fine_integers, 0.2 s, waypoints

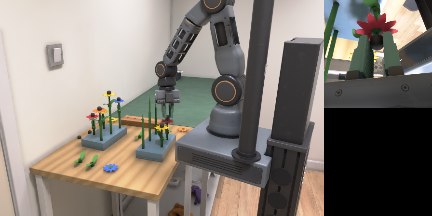R 315 21 153, -14 15 -98, -72 -69 0, 17. Base. Camera -246 964 544, 50 -81 -31, -85 -53 1
31485,2090,15323,-28040,11941,2903,1687,0,0,0

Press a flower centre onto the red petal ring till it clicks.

31483,2094,14817,-28038,11938,2903,0,0,0,5
